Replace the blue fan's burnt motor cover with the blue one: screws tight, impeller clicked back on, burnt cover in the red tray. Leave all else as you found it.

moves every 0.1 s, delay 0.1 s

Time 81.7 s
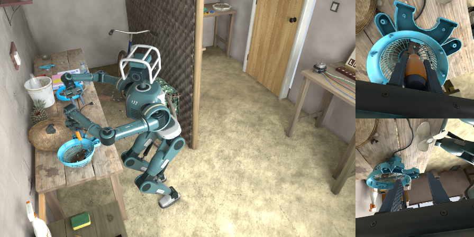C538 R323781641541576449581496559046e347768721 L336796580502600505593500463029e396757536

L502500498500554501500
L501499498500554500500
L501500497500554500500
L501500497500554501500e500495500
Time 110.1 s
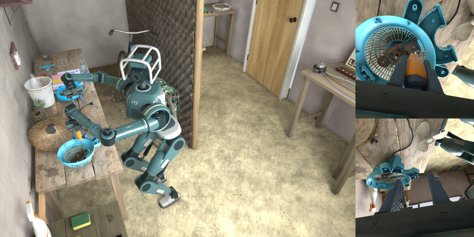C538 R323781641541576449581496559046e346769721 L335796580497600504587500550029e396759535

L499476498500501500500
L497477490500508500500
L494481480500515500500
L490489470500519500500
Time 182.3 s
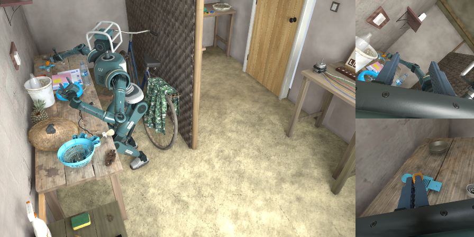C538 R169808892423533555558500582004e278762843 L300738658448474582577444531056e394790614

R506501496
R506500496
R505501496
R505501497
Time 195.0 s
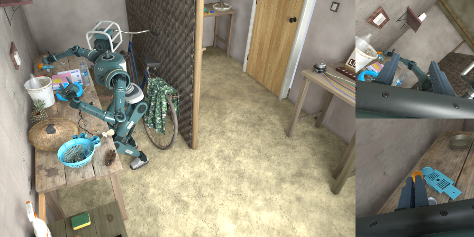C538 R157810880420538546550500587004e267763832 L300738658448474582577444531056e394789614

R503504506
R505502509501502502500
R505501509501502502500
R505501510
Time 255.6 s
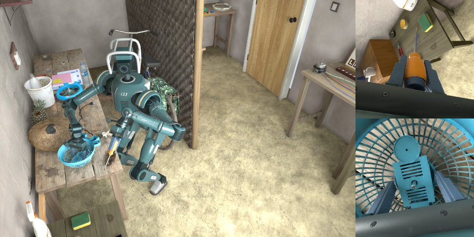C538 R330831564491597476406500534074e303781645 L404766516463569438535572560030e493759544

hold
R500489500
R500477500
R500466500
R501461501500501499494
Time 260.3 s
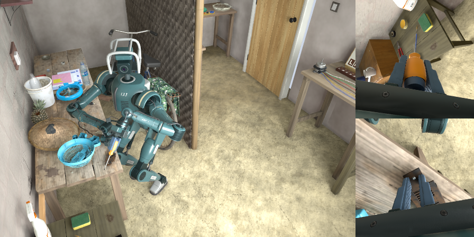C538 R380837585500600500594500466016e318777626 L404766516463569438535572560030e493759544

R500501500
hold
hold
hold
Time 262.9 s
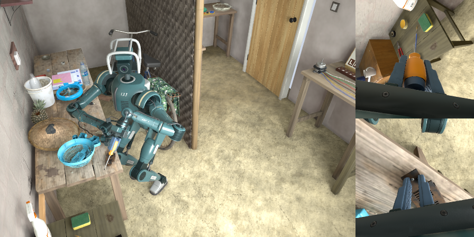C538 R380836584500600500594500466014e318777626 L404766516463569438535572560030e493759544

R500495500
hold
hold
R498503500
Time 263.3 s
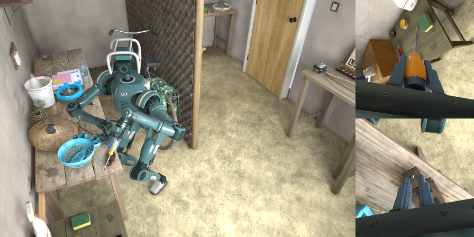C538 R380833584500600500594500466014e318776625 L404766516463569438535572560030e493759544

R497507499
R498509499
R499508499
R500506500
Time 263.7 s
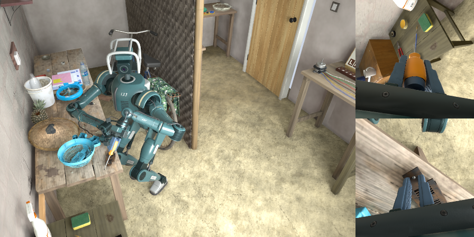C538 R380836584500600500594500466014e317777626 L404766516463569438535572560030e493759544

R500504500
hold
hold
hold
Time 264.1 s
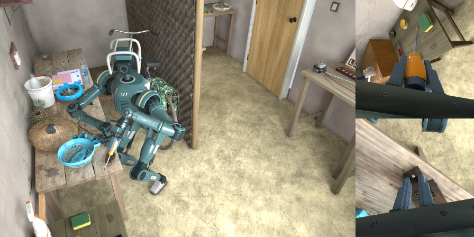C538 R379838584500600500594500466014e318778626 L404766516463569438535572560030e493759544

hold
R500500500500500500497
hold
hold
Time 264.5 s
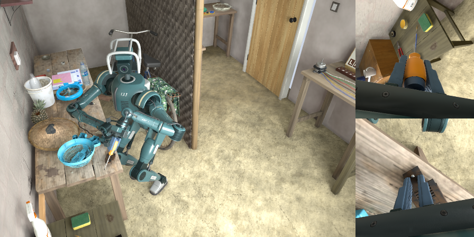C538 R380838584500600500594500466011e318778626 L404766516463569438535572560030e493759544

R500500500500500500497
hold
R500500500500500500497
hold
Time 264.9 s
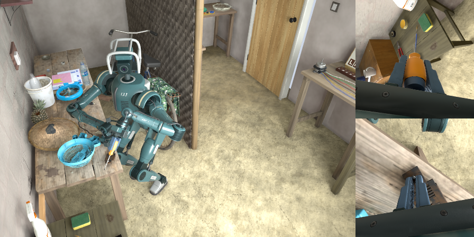C538 R380837584500600500594500466002e318778626 L404766516463569438535572560030e493759544

hold
hold
hold
R500501500500500500514
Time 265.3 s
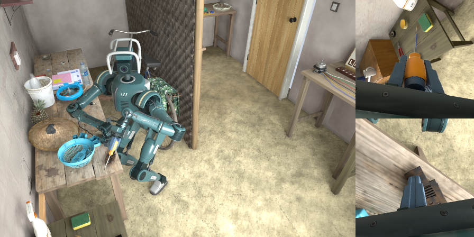C538 R380837584500600500594500466000e318778626 L404766516463569438535572560030e493759544

hold
hold
hold
hold
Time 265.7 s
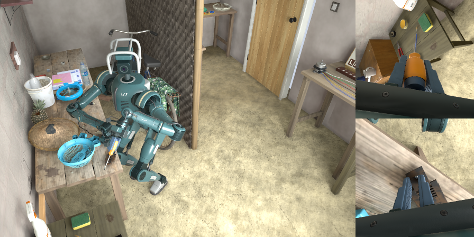C538 R380837584500600500594500466014e318778626 L404766516463569438535572560030e493759544

hold
hold
hold
R500497501
R500493501
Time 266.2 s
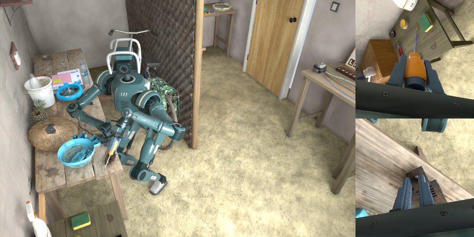C538 R380837584500600500594500466014e318778626 L404766516463569438535572560030e493759544

R500491500
R500491499
hold
R500498500
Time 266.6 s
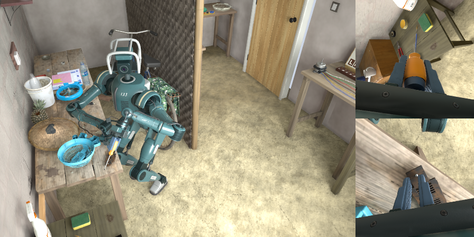C538 R379834584500600500594500466014e317776626 L404766516463569438535572560030e493759544

hold
hold
R502503500e501498499
R504507499
R503509499
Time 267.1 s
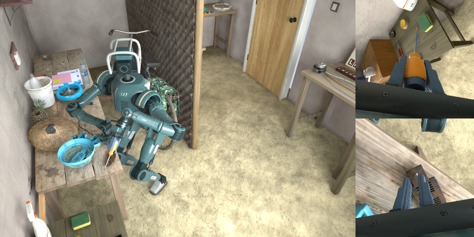C538 R380834584500600500594500466014e317776626 L404765516463569438535572560030e493759544

R502508500
R501506500
R500504500
hold
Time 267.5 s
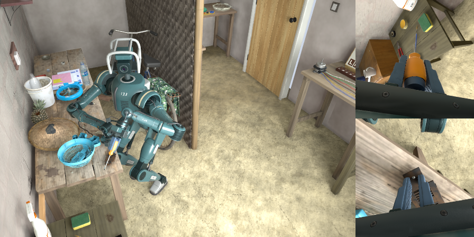C538 R381838584500600500594500466014e319778625 L404766516463569438535572560030e493758544

hold
R500501500
hold
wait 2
R500500500500500500497
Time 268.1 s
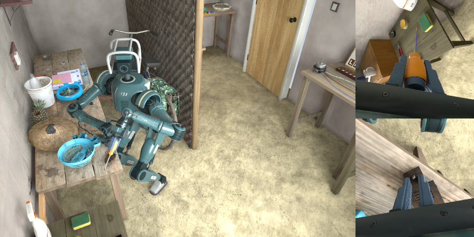C538 R381838584500600500594500466014e318778626 L404766516463569438535572560030e493758544

hold
R500501500500500500497
hold
R500500500500500500497
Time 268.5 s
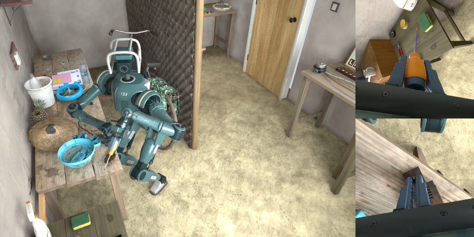C538 R381838584500600500594500466006e318778626 L404766516463569438535572560030e493758544

hold
hold
hold
R500499500
R500497500500500500506
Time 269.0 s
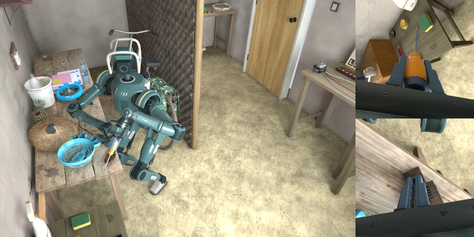C538 R381838584500600500594500466004e318778626 L404766516463569438535572560030e493758544

R500495500
R500493500
R500488500
R499482500
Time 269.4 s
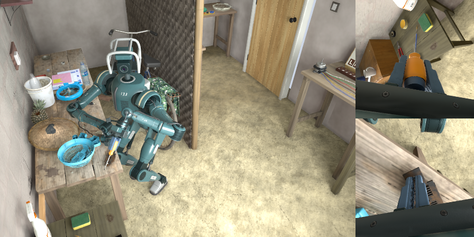C538 R381835584500600500594500466005e318777625 L404766516463569438535572560030e493758544

R499471500
R500462500
R500457500
R499457500
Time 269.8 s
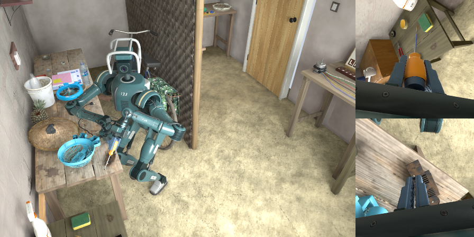C538 R381822584500600500594500466005e317771625 L404766516463569438535572560030e493758544

R494459499e496475499
R485463498
R469477495
R456491492
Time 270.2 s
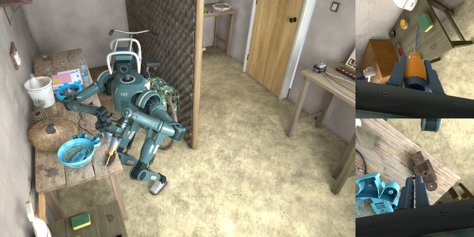C538 R376805583500600500594500466005e315761625 L404766516463569438535572560030e493759544

R448499490
R447500490
R448500490
R449502491
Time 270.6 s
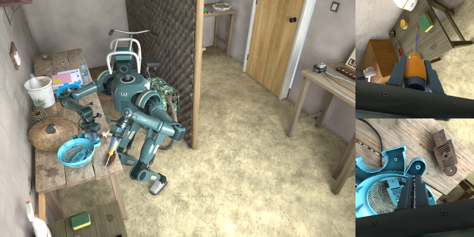C538 R354804580501600500594499466005e306761634 L404766516463569438535572560030e493759544

R453508492
R460516492
R475526495
R490532498
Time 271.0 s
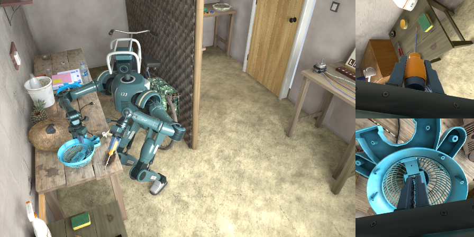C538 R335809577501600500594500465005e300762642 L404766516463569438535572560030e493759544

R499530500e499511504
R501524500
R501516500
R500511500
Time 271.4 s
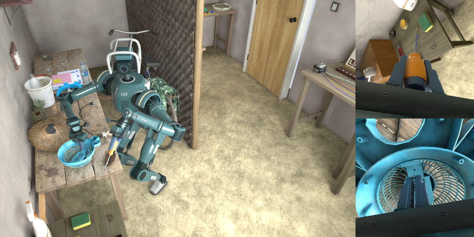C538 R334821577500600500594500466005e300767643 L404766516463569438535572560030e493759544

R500505500
hold
hold
hold
R501502501
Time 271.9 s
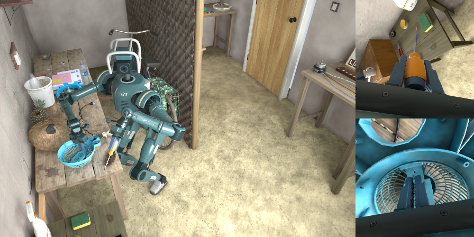C538 R334823577500600500594500466005e300769643 L404766516463569438535572560030e493759544

R501504502
R501505502501500499500
R500504500
R500503500
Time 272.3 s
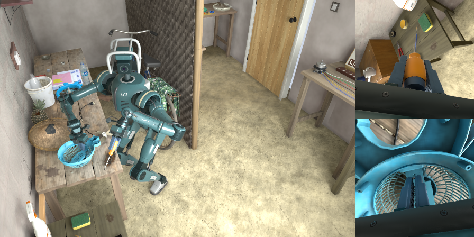C538 R335824577501600501594499466005e300770644 L404766516463569438535572560030e493759544

hold
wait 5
R500501500
hold
R500502500
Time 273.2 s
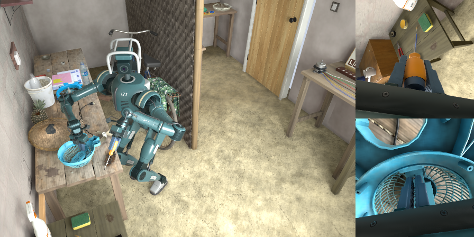C538 R335825577501600501594499466005e300770644 L404766516463569438535572560030e493759544

R500502500
R501502500
R500500500
hold
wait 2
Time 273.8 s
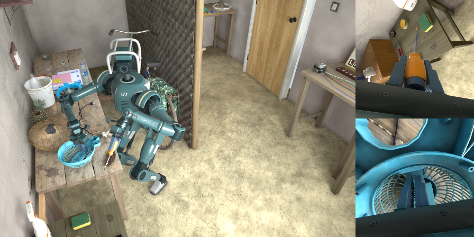C538 R335825577501600501594499466005e300770644 L404766516463569438535572560030e493759544

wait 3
R500499500
R500498500
R501498499499500500500
hold
hold
